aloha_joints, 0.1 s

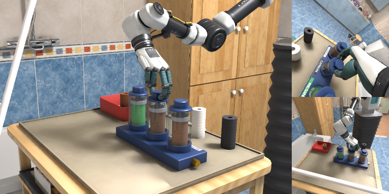R joints 41 31 66 60 -98 -67, 538 -389 990, 0 0 -100, 45 89 -1, 41, tips 15 18 124, 24 75 125, 6 75 125, -10 43 57, -22 41 52. Torso joints 447. Base. Camera 1429 112 1244, -83 -50 -25, -52 85 0
[0.719, 0.548, 1.150, 1.053, -1.708, -1.177, 0.43, 0.015, 0.018, 0.124, 0.024, 0.075, 0.125, 0.006, 0.075, 0.125, -0.010, 0.043, 0.057, -0.022, 0.041, 0.052, 0.447, 0.000, 0.000, 0.000]

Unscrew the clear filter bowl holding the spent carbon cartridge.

[0.521, 0.586, 1.438, 0.968, -1.487, -0.676, 0.51, 0.015, 0.015, 0.124, 0.024, 0.079, 0.125, 0.006, 0.079, 0.125, -0.010, 0.042, 0.060, -0.021, 0.038, 0.056, 0.447, 0.000, 0.000, 0.000]
